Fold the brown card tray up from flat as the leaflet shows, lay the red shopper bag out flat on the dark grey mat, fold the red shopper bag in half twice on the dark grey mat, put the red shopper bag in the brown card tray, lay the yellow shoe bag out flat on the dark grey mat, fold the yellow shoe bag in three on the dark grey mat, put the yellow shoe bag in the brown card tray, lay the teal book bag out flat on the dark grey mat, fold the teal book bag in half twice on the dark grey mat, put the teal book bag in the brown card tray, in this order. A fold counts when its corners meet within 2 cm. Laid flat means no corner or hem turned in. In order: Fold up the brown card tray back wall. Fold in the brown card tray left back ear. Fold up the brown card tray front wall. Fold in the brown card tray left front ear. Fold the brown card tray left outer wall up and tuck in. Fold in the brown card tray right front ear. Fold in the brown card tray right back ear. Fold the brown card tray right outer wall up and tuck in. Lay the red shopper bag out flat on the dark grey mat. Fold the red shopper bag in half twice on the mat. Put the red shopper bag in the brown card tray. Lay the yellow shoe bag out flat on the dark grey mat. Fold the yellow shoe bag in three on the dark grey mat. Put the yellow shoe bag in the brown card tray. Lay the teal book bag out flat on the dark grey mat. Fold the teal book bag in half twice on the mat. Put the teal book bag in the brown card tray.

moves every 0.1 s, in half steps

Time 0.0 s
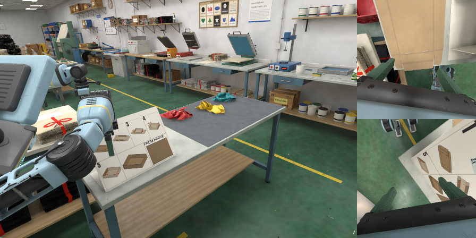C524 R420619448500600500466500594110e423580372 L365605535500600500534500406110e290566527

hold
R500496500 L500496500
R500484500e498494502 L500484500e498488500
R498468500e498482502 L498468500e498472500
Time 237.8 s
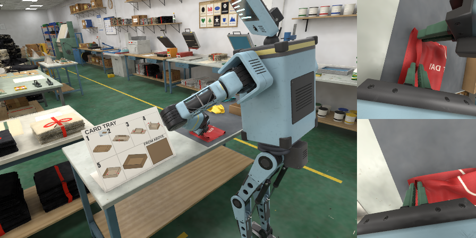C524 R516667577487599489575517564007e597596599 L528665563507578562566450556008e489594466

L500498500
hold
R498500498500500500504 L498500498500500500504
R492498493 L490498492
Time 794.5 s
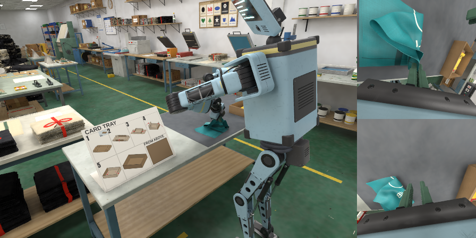C524 R555645626512598487568502573020e626582634 L564650581532580550555441559002e492590501

L506494507
hold
hold
hold
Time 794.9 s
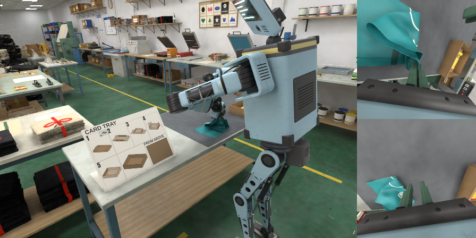C524 R555645626511598487568502573020e626582634 L564649582533580550555440559002e493590501

hold
R495502495500500500509
R472506473495500497500
R445510450492500493510
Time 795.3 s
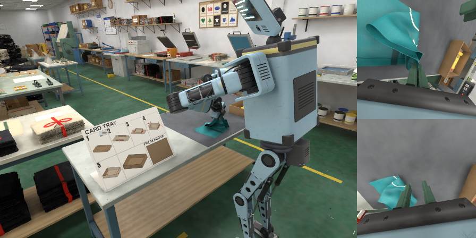C524 R551646622513598484568503573035e622582632 L565649582533580550555441559002e493590501

R432512439492500491500
R434512438492500491509
R442510445492500493500
R447508452493500495500
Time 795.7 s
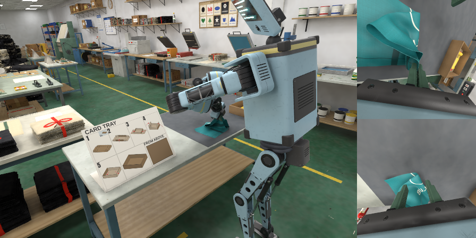C524 R537648609519596478568503573046e604583617 L564649582533580550555440559002e492590501

R457506460493500495500
R479504480
R495502497
hold
